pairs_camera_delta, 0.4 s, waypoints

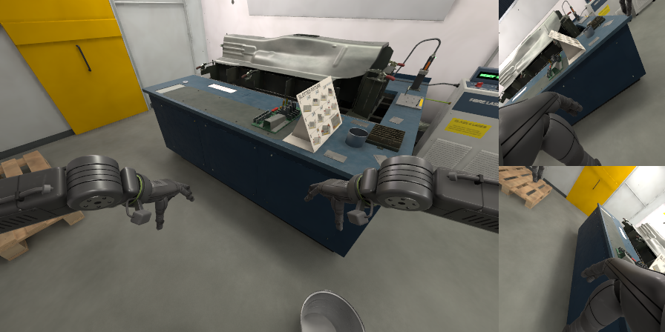R 184 112 470, 0 77 64, -50 -56 66, 81, tips 13 -11 103, 20 89 104, 5 90 105, -8 33 56, -18 32 50. L -184 112 471, 0 77 64, -50 56 -66, 81, tips 13 11 103, 20 -89 104, 5 -90 105, -8 -33 56, -18 -33 50. Base. Head 0 40. Camera 1328, 0 -76 -65

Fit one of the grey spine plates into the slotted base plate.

R: position x=+0 y=+0 z=+0 thumb thumb_x=+0 thumb_y=+0 thumb_z=+0 index index_x=+0 index_y=+0 index_z=+0 middle middle_x=+0 middle_y=+0 middle_z=+0 ring ring_x=+0 ring_y=+0 ring_z=+0 little little_x=+0 little_y=+0 little_z=+0 | L: position x=+0 y=+0 z=+0 thumb thumb_x=+0 thumb_y=+0 thumb_z=+0 index index_x=+0 index_y=+0 index_z=+0 middle middle_x=+0 middle_y=+0 middle_z=+0 ring ring_x=+0 ring_y=+0 ring_z=+0 little little_x=+0 little_y=+0 little_z=+1 | base forward=+80 left=+82 turn_left=-5.6 | head pan=+0.1 tilt=+0.0
